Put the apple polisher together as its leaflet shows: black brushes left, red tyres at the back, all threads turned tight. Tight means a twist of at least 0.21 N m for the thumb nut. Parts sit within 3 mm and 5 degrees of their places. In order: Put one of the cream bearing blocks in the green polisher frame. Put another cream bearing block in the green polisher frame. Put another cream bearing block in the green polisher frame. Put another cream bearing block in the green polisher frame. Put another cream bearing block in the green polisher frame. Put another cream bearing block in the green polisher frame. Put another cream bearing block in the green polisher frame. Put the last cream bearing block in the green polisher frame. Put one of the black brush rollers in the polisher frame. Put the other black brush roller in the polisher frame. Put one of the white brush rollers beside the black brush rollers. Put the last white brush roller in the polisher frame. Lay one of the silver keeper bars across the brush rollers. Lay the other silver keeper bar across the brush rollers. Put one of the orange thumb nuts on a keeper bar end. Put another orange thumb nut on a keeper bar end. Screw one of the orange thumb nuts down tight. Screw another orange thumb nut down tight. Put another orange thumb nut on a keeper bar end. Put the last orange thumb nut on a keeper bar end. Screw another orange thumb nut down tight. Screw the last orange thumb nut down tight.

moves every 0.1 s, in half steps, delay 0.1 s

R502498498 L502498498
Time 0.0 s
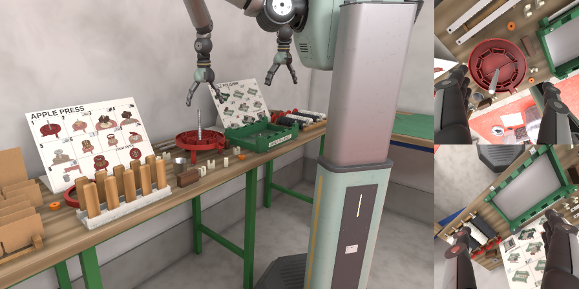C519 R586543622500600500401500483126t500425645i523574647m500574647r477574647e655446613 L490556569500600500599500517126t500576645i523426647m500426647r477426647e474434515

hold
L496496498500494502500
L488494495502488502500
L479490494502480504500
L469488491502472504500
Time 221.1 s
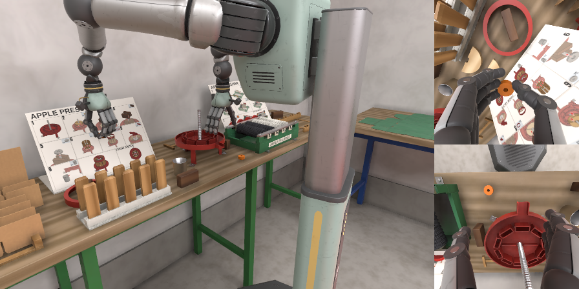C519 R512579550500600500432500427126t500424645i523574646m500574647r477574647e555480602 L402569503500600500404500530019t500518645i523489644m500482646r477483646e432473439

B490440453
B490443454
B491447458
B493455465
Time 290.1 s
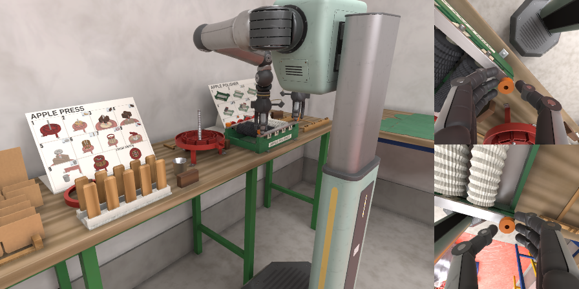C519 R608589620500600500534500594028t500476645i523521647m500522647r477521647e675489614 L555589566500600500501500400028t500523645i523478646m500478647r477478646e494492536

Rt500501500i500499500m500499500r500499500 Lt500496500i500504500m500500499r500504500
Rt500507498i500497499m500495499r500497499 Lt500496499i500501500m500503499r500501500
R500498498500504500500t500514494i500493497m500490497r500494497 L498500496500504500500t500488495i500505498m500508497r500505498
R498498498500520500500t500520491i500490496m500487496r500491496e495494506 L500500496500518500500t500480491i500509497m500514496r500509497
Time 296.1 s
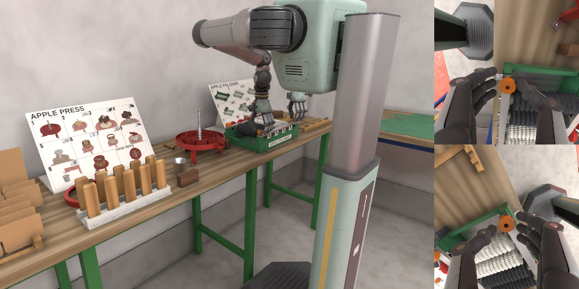C519 R606589620500600500546500411035t500473645i523525647m500525646r477525646e673488616 L553590565500600500422500563036t500528645i523475647m500474646r477475646e493488536

R504496496500386500500 L502498496500388500500
R502498496500386500500 L502500496502390500500e504500504
R503500494500386500500 L504500498502390500500e504502502
R504498496500386500500 L504498500500388500500e507496507
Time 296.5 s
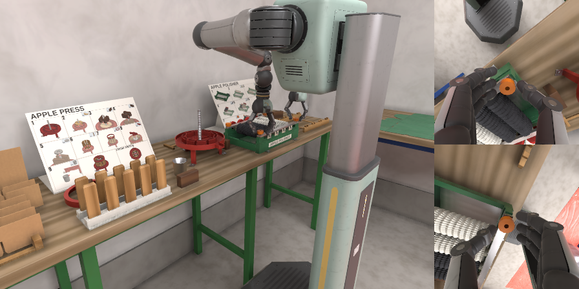C519 R607589619500600500599500487035t500473645i523525647m500525646r477525646e674488615 L554590565500600500403500475036t500528645i523475647m500474646r477475646e494488536

R506498499500388500500 L504498500500388500500e506502505
R504498500500386500500e502496498 L502498500502390502500e504502502
R502498500498386500500 L502498500502390500500e504496502
R500498500498392500500t500502500i500498500m500499500r500499500 L502498500500394500500t500498500i500502500m500502500r500502500
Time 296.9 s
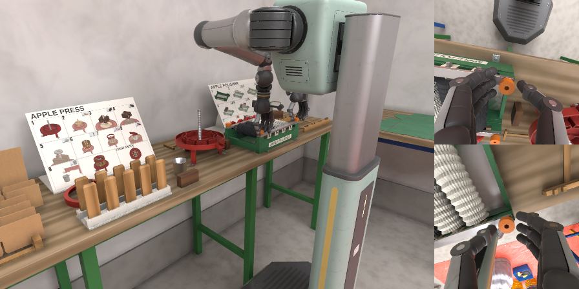C519 R608589620500600500582500557035t500473645i523525647m500525646r477525646e674488614 L555589566500600500444500417036t500528645i523475647m500474646r477475646e495489536

R502498498500416500500t500505500i500495500m500496500r500496500 L500500500500418500500t500495500i500505500m500504500r500504500
R502498500500446500500t500505500i500495500 L500500500500448500500t500495500i500505500m500504500r500504500
R500498498500474500500t500505500i500495500m500496500r500496500 L500498498502476500500t500495500i500505500m500504500r500504500
Rt500505500i500495500m500496500r500496500 L500498496500492500500t500495500i500505500m500504500r500504500
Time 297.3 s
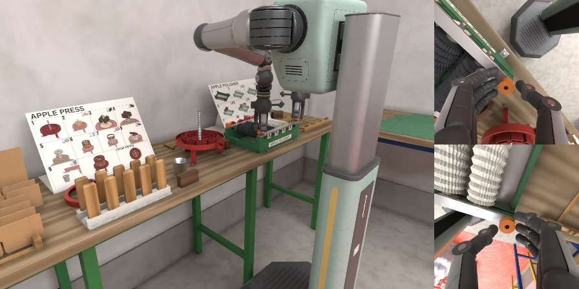C519 R608589620500600500533500594029t500476645i523521647m500523646r477522646e674488614 L555589566500600500502500400030t500524645i523478647m500477646r477478646e494491536

Ri500497500m500501500r500496500 Lt500498500i500501500m500499500r500501500
Rt500504499m500498500r500499500 L500498496500500500500t500494498i500502499m500503499r500502499
R500498498t500511496i500496498m500493498r500497499 Lt500488495i500505498m500507498r500504498
Rt500518493i500492497m500489497r500494498 L500500498t500485494i500507497m500510497r500506498
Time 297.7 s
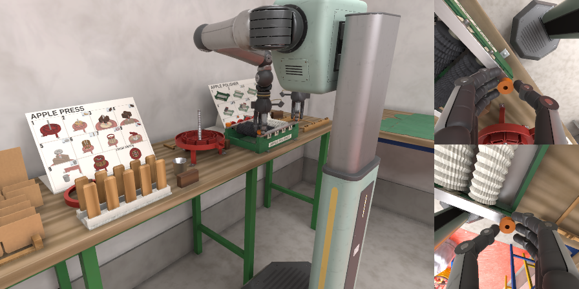C519 R608589620500600500530500595026t500479645i523517647m500523647r477518646e674488614 L555589566500600499505499400026t500521645i523482646m500477647r477481646e494491536

R500498498500504500500t500517493r500494498 L500500498500504500500
R500498500502522500500t500518492i500493498m500486496r500493498 L498498498500520500500t500486495i500505499m500512497r500506499
R500498500502544500500t500516493r500496499 L498498498500542500500t500485494m500514496r500506498e506484505
R498496498500576500500t500515494i500496499m500487496r500499500 L498498498500574500500t500484493i500503499r500506498
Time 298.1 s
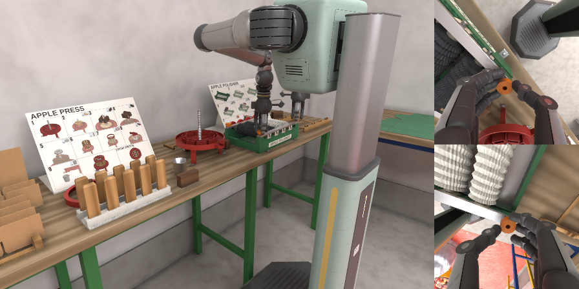C519 R608590620500600500540500592023t500482644i523513645m500522647r477512644e674488614 L555590566500600500495500400022t500518644i523489644m500478646r477484645e495490536

R498496498500602500500t500513495i500497499 L498498496500600500500r500506498e507466507
R498498498500612500500t500512496i500498500m500488497r500502501 L498498496500610498500t500486494i500501500m500513496r500505499
R498498496502616500500t500511496m500489497r500502501 L498498498500614498500t500487495i500499501m500512497
R498498496502616500500t500510497i500499500r500502501 L498498498500614500500r500504499e512462505
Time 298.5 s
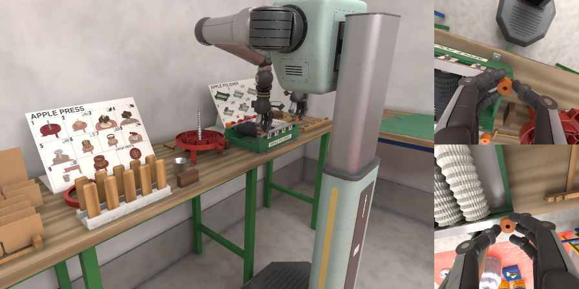C519 R608589619500600500586500551023t500481644i523513645m500522647r477511644e674488614 L554590565500600500438500421022t500518644i523491643m500478646r477485645e495485537

R498498496500614500500t500509497m500490498r500502501 L498498498500612500500t500488495m500511497r500503499
R498498496500614500500t500508497e489496509 L500498500500612500500i500499500
R498498496500616498500t500508497i500499499m500491497r500502500 L500498500500614498500t500489496i500498500m500510497r500502499
R498498496500616500500t500507498i500500499m500493498r500502500 L500498500500614498500m500509497
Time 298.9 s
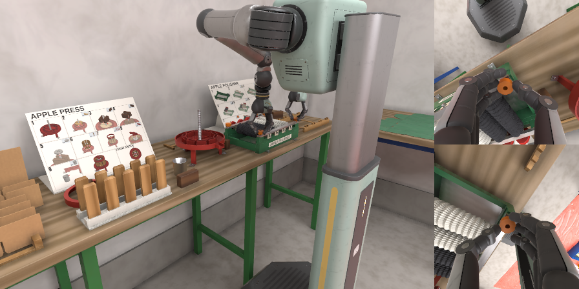C519 R607589620500600500595500469023t500481645i523513646m500522647r477513645e674488615 L553590565499600500400499492022t500519644i523490644m500479647r477485645e498478538

R498498496500614500500t500506498 L500498500500614498500
R498498498500614500500t500507498 L502498500500614500500t500488495e512486503
R498498498500616500500t500509497m500492498 L504498500500614500500t500487495i500501500m500510497r500503499e508496503
R498498498500616500500i500499500r500499500 L504498498498614498500t500486495e502498500
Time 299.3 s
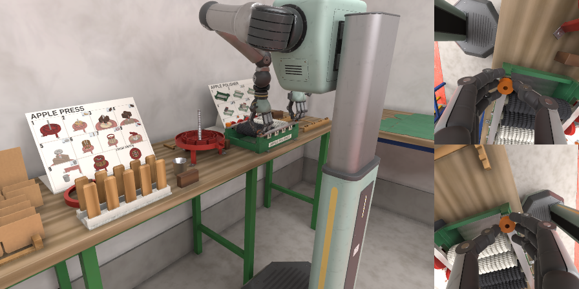C519 R606590621500600500529500404024t500480645i523513645m500522647r477515645e673488615 L552590566499600500434500576023t500519644i523488644m500479646r477485645e500472538

R500498496500614500500t500510496e496494504 L504498498498614498500m500511497e502498500
R500498496500614500500 L506498499500614498500e504502502
R500498496500614500500 L506498497500614500500e500506502
R500498496500616500500 L507498495498614500500t500487495m500511497e502502502
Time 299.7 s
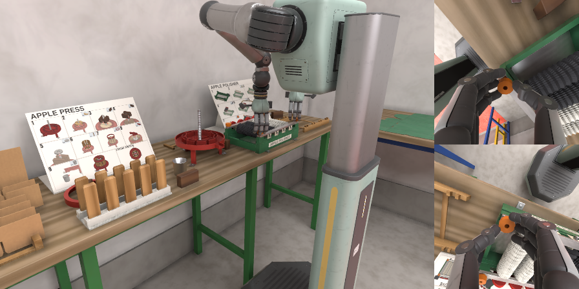C519 R606590621501600500457500410023t500480645i523513645m500521647r477514645e672488616 L552590567500600500501500600023t500519644i523489644m500479647r477485645e500472538

R500498496500614500500 L507498495498614500500t500488495e502508502
R500498496502614500500t500511496 L505498494498614500500t500488496i500499500m500510497r500502499
R501498494502616500500 L505498492498614498500e502504502
R501498494502614502500 L505498492498612498500t500489496e502508502
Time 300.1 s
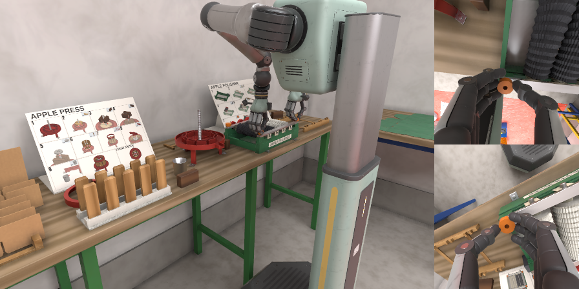C519 R608590622501600500401501483023t500480645i523513645m500521647r477514645e673488615 L553590568500600500581500558023t500519644i523489644m500479647r477485645e501472539

R501498494500614502500m500492497 L503498492500614500500e504506502
R499498494500614500500 L503498490500614500500r500502500e504508502
R499498494500614500500t500511496 L501498492498614500500e504502502
R499498494502614500500t500512496i500499500r500499500 L501498492498612500500
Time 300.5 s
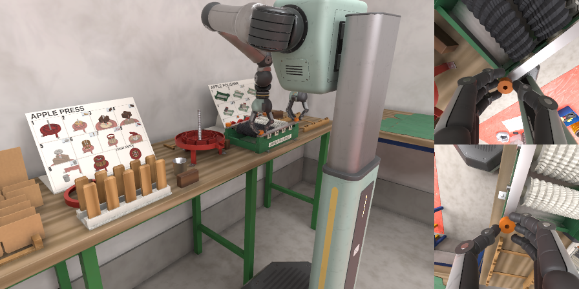C519 R608590621500600500423501564023t500480645i523513645m500521646r477514645e674488614 L554590568500600500598500478023t500519644i523489644m500478647r477485645e502473539

R499498494502608500500t500509498m500494499 L499498492500606500500t500492497m500507498r500501499
R496498496500584500500t500502500m500498500r500500499 L497498494500582500500t500498499m500502499r500500499
R496498498500554500500t500499500i500501500m500499500r500501500 L496498496500554500500t500501500m500499500r500499500
R496498498500526500500m500500499 L496498496500528500500i500499500
